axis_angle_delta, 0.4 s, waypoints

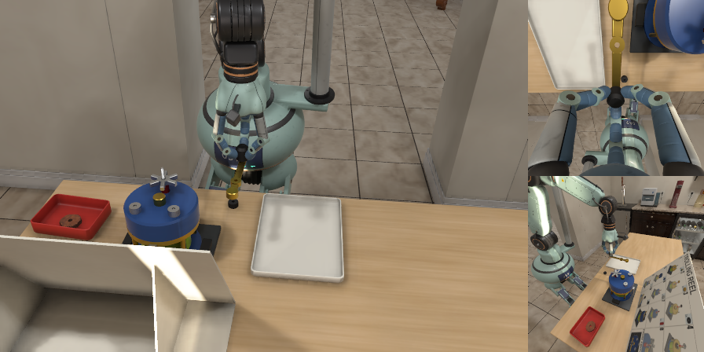R 427 122 172, 0 -1 -100, -40 -92 1, 19, tips 0 -17 146, 14 8 146, -17 9 146. Base. Camera 1197 334 661, -80 -18 -57, -22 98 0

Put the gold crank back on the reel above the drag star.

position: 2.8 -4.4 6.5; rotation: 0.00 0.01 1.00 23.2; gripper: 0.5; thumb: 0.0 1.5 -0.7; index: -1.9 -1.1 -1.1; middle: 1.8 -1.0 -1.0
